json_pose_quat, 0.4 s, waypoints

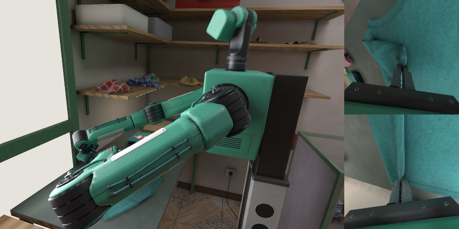R 744 -18 826, 18 -53 -83, 5 84 -53, 3. L 463 57 825, -16 -57 -81, 47 67 -57, 5. Base. Camera 78 775 1387, 26 -92 -28, -96 -28 5
{"right": {"position": [0.744, -0.018, 0.826], "rotation": [0.094, -0.002, 0.955, -0.280], "gripper": 0.003}, "left": {"position": [0.463, 0.057, 0.825], "rotation": [0.002, -0.258, -0.914, 0.312], "gripper": 0.005}, "base": [0.000, 0.000, 0.000]}

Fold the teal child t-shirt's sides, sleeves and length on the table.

{"right": {"position": [0.744, -0.019, 0.826], "rotation": [0.094, -0.001, 0.955, -0.280], "gripper": 0.000}, "left": {"position": [0.463, 0.058, 0.826], "gripper": 0.007}, "base": [0.000, 0.000, 0.001]}
